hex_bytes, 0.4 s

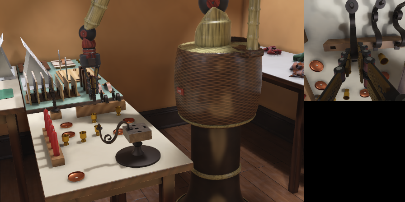R -304 496 1658, 2 100 -6, 93 0 37, 13. Base. Camera 1378, -1 32 95, 100 3 0

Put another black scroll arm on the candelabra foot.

3FA8B161282E822AEBFFF800800800
